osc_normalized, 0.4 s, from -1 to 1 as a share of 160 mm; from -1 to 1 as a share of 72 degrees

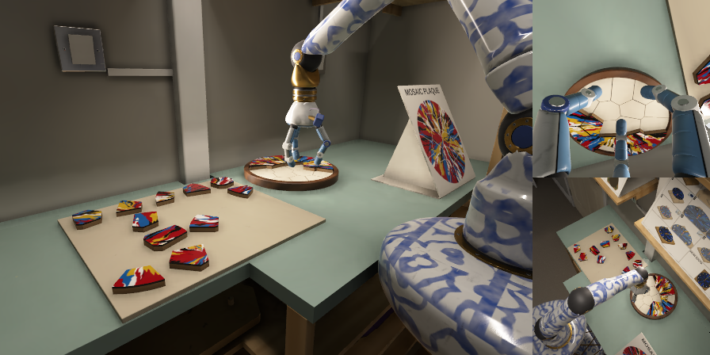R 535 -76 79, 0 -2 -100, 85 53 -1, 64, tips 0 -40 147, 34 20 146, -35 20 147. Base. Camera 28 541 294, 68 -66 -32, -69 -72 1

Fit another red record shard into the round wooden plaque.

[-0.066, 0.658, 0.000, 0.004, -0.004, -0.328, 0.10, 0.000, 0.000, 0.000, 0.000, 0.000, 0.000, 0.000, 0.000, 0.000, 0.000, 0.000, 0.000]
